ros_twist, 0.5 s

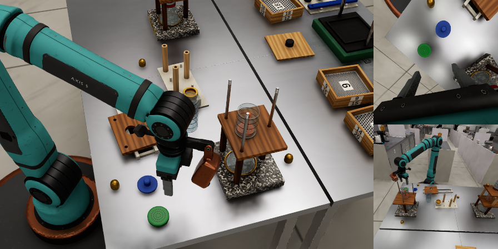R 282 -354 155, 0 1 -100, 77 64 1, 78. Base. Camera -37 -847 1008, 39 54 -75, 81 -59 0

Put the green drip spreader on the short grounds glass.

twist: {linear: {x: -0.073, y: 0.002, z: -0.144}, angular: {x: 0.00, y: 0.00, z: 0.00}}
gripper: {position: 0.078}
cmd_vel: {linear: {x: 0.000, y: 0.000}, angular: {z: 0.000}}
